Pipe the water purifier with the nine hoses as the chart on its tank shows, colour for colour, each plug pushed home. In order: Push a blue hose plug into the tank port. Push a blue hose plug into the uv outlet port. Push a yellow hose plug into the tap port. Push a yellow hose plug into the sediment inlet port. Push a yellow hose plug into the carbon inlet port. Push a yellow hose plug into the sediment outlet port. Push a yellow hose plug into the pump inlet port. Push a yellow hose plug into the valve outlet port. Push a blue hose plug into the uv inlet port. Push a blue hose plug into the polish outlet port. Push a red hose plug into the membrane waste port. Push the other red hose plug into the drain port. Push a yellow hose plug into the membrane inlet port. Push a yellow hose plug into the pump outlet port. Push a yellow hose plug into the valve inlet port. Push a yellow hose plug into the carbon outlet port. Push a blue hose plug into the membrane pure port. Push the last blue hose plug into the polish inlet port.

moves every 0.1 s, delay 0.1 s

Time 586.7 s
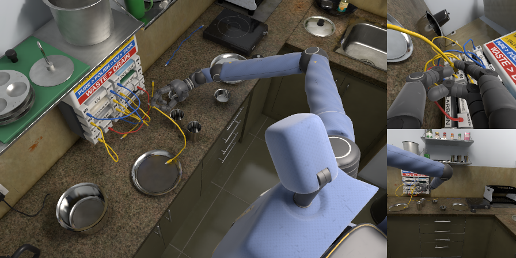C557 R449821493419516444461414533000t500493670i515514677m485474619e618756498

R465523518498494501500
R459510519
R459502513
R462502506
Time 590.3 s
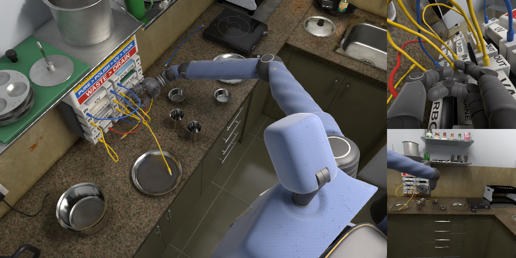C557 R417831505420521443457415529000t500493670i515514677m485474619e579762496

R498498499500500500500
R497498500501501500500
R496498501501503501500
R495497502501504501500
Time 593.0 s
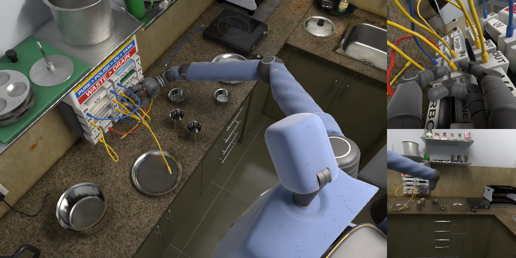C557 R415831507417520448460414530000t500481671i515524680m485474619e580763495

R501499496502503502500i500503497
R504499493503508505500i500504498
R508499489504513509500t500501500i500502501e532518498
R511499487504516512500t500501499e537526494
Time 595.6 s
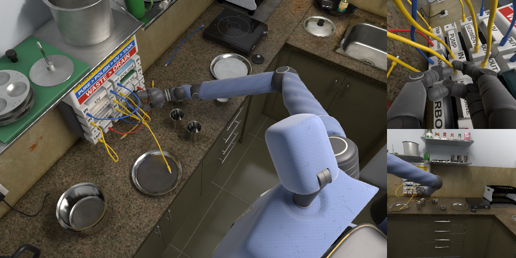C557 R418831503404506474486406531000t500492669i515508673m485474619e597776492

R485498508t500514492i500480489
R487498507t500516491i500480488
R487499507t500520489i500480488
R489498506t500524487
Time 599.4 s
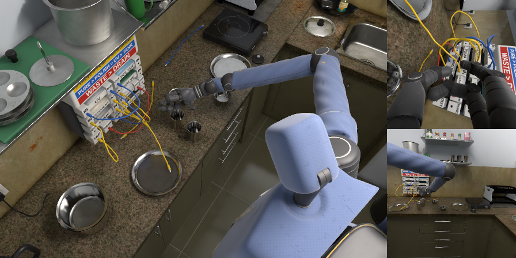C557 R461829495409533473472406480000t500490670i515528678m485474619e635748496

R515492471525487491500
R514492471524486491500e498466505
R513492471523485491500
R511493472523483491500
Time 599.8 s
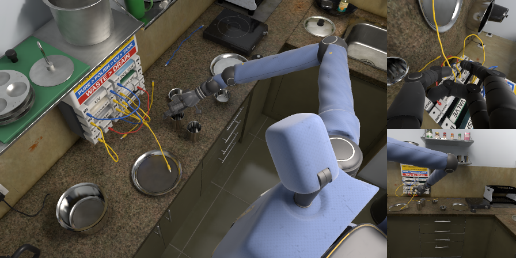C557 R467827484420553472469423444000t500490670i515528678m485474619e636735498

R510495472522482491500
R508497473521481492500
R507498474520480491500e475473507
R505500475519479491500e469471507
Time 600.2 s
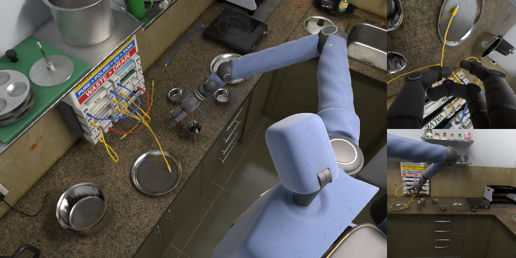C557 R472827473434569472480447417000t500490670i515528678m485474619e630724500

R503500476518478491500
R502502477517477491500
R501504478516476491500
R499505479514476491500e449474502
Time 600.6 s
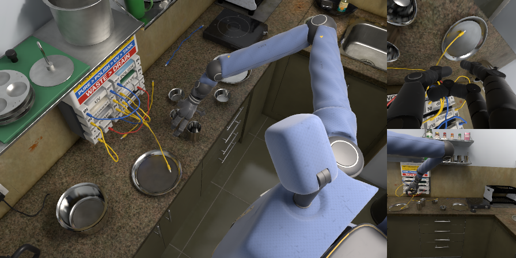C557 R474829464452583472504471404000t500490670i515528678m485474619e615714502

R497507480513476491500
R495508481512475491500
R494510482510474491500
R493512483509474491500
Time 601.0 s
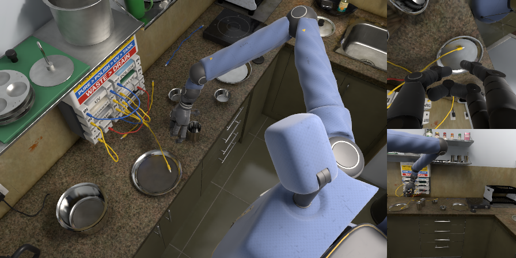C557 R473833456472592473537485408000t500490670i515528678m485474619e592705502

R491513484508474491500e434484489
R490514484506474490500e430485485
R489516485505474490500
R489518485503473491500
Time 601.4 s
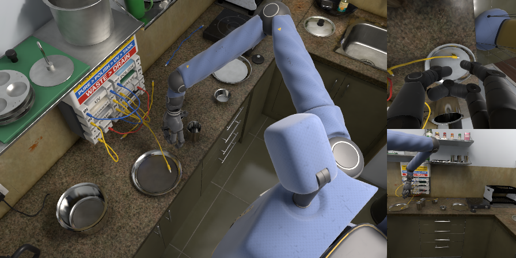C557 R469840451494597475567485427000t500490670i515528678m485474619e564699496

R489519486502473491500e439511481
R490521486500473490500e438518478
R490523485499474490500e437517474
R489524485498474491500e440520472
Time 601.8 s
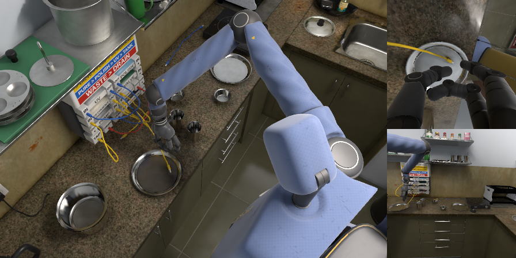C557 R466850445517596477587475458000t500490670i515528678m485474619e539703487

R491526486497477492500e449530474
R493527487497481493500
R495526489497485494500
R497524492498490496500e474526484
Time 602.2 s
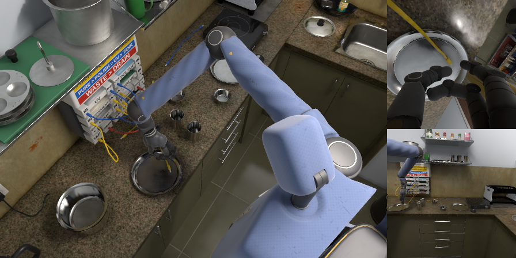C557 R463861440533592480592464486000t500490670i515528678m485474619e520713477

R499518495499495498500e489527493
R500512496e497522500
R501505498e499511501
Re500506500
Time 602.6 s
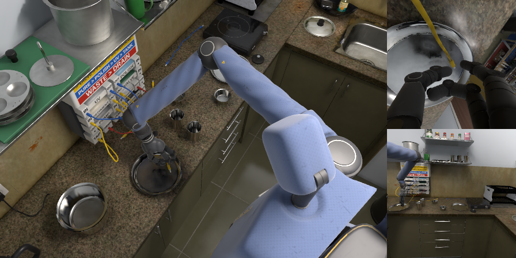C557 R463867439536591480592462491000t500490670i515528678m485474619e517721475

hold
R499499498
hold
hold
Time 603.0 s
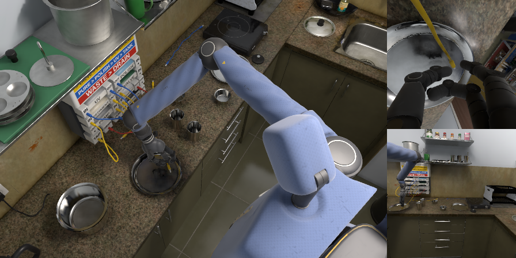C557 R462867439536591480592462490000t500490670i515528678m485474619e517722475

hold
R500499499
hold
R500499499
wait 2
R501500497503499501500
R502502496506498502500
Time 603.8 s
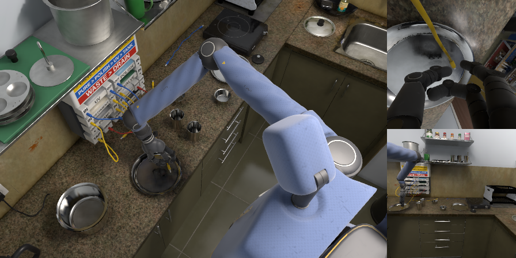C557 R463868439535592482592463490000t500490670i515528678m485474619e517721475

R503506494509498504500
R504509493511498505500
R503511494509498503500
R502510496506499502500
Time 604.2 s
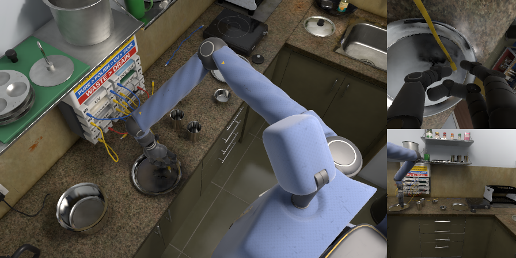C557 R464872437531595495594469489000t500490670i515528678m485474619e516721474

R501508499
R500504499
R500501499
hold
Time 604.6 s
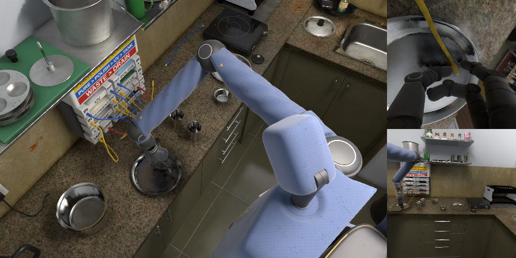C557 R464874437530595497595470488000t500490670i515528678m485474619e515723474

hold
Ri500483498
hold
Ri500483497
Rt500501498i500483495
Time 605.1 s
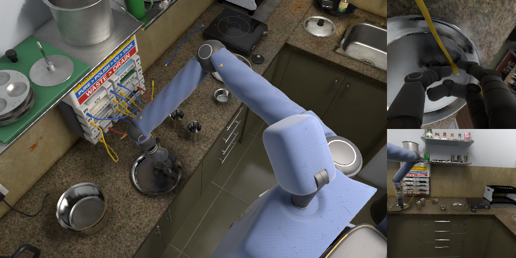C557 R464874437530595497595470488000t500490670i515516677m485474619e515723474

Rt500501496i500482494
Rt500500497i500483494
Rt500503496
Rt500508494
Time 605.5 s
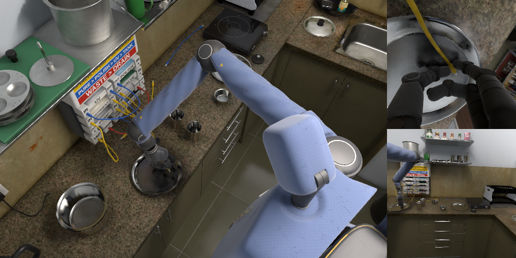C557 R464874437530595497595470488000t500486668i515510676m485474619e515723474

Rt500513493
hold
hold
Rt500504503
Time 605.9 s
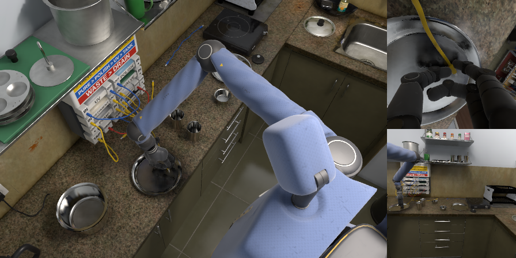C557 R464874437530595497595470488000t500490666i515511677m485474619e515723474

Rt500507502
R500494499t500509500
R500488499t500513495
R498476499502503501500t500513493
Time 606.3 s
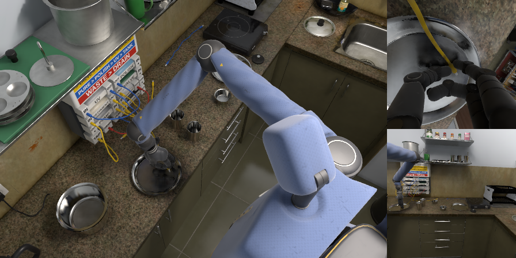C557 R464873437530595497595470488000t500490670i515513678m485474619e516721474

R497466498503506501500t500508494
R496456498505510502500e508472504
R495449497508515503500e509468504
R494447496510519505500e512468505
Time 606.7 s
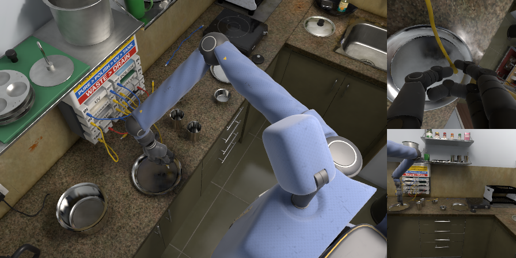C557 R463858437527596500593474476000t500492668i515514679m485474619e520709476

R494449496510521506500e512470504
R493455497510523506500
R490460497510524507500e502470495
R486468498510525507500e496468490
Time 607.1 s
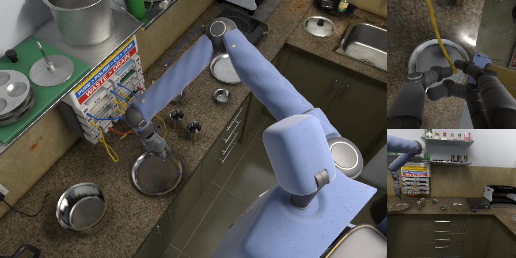C557 R459838437519598507582488445000t500492667i515514679m485474619e524696477

R483474499510525508500e495477491
R482481500509525509500e497491495
R480484502509525510500
R479488503508525510500
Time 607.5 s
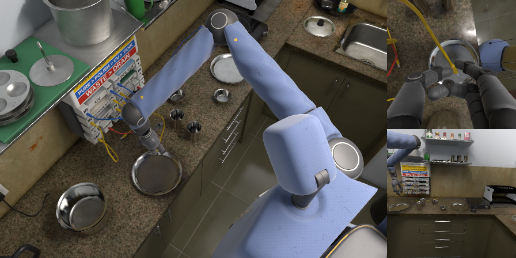C557 R452828437511598515557506418000t500492667i515514679m485474619e522689474

R477491503507525511500e491492491
R476494502507525511500e487486486
R475495502507525512500e487493488
R474498503506525513500e490506494
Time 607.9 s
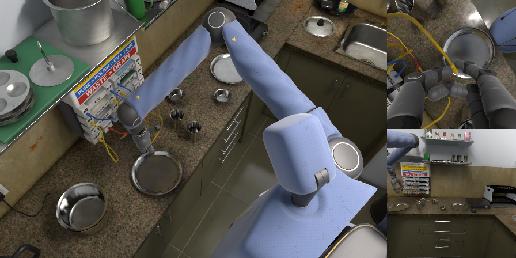C557 R442825439502597522522521405000t500492667i515514679m485474619e518685469

R474500505506524513500
R474501505505524514500
R473502504504524514500
R472503504504524515500
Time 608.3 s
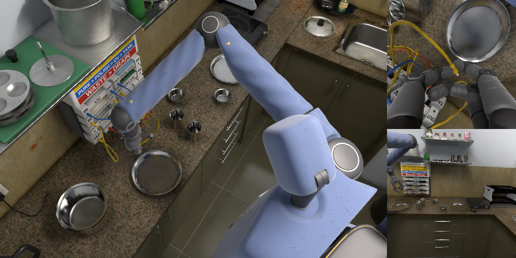C557 R431825442494595530482528406000t500492667i515514679m485474619e514690467

R470503505504523516500
R470503506503523516500e489516495
R468502508502523516500e488514493
R466502509502522516500
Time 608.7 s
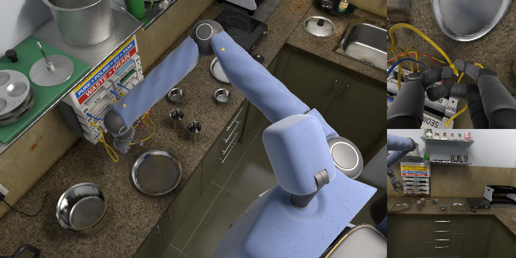C557 R418827445485592537446524420000t500492667i515514679m485474619e508696465

R465503510501521516500
R465502511501518515500
R466501512501514513500
R470501511500510509500
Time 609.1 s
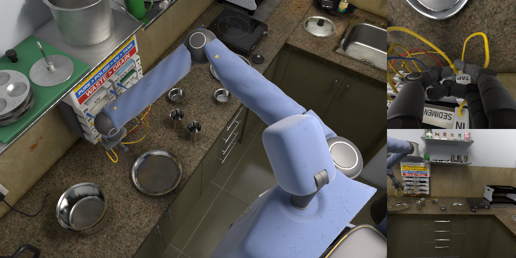C557 R403828450478587544421510439000t500492667i515514679m485474619e503703462

R476500511500506506500e492510494
R483499508501503503500
R489497505501501502500
R495498503
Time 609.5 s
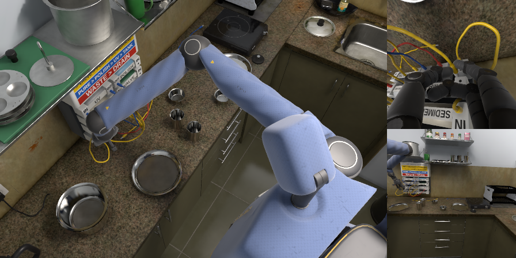C557 R394829455476585546416505446000t500492667i515514679m485474619e500706459

hold
R500498501
hold
hold
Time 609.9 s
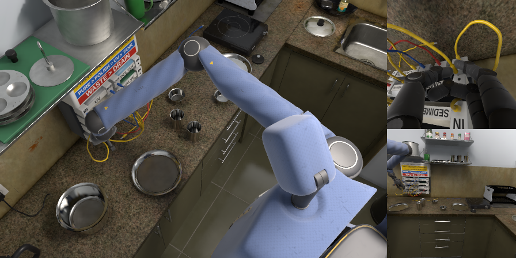C557 R393829455475585546416504446000t500492667i515514679m485474619e500706459

R498497501501501498500
R495497504503501497500
R491497505504501497500
R490496506504500497500
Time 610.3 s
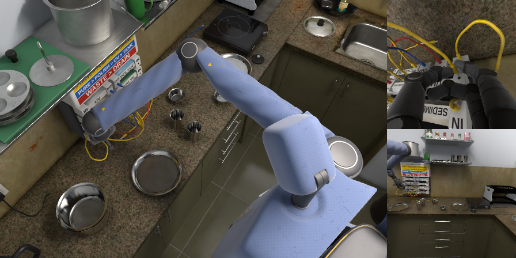C557 R391829457477584550416508447000t500492667i515514679m485474619e497706456

R493496506
R496497504
R498499504
R498499503499501499500
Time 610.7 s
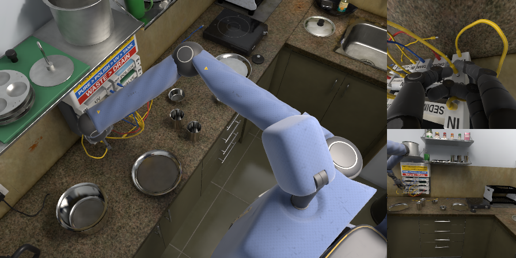C557 R389829459478583552416511447000t500492667i515514679m485474619e495707453

R498498502
R498497501
R499497500
hold
